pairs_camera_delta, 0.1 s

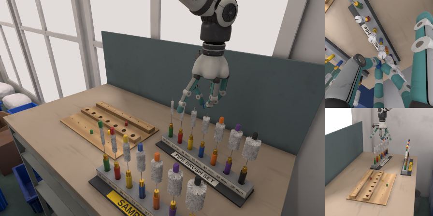R 134 -16 596, -2 88 48, 73 34 -59, 8, tips 0 -12 146, 100 -33 140, 7 9 146, -7 10 146, -89 -29 145. Base. Camera 517, 2 -88 -47

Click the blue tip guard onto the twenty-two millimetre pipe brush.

position x=+7 y=+4 z=-3 rotation rx=-0.1 ry=+0.1 rz=-0.2 grip=-8 thumb thumb_x=+0 thumb_y=+9 thumb_z=-5 index index_x=+0 index_y=+0 index_z=+0 middle middle_x=-6 middle_y=-6 middle_z=-4 ring ring_x=+5 ring_y=-6 ring_z=-4 little little_x=+0 little_y=+0 little_z=+0 | base forward=+0 left=+0 turn_left=+0.0
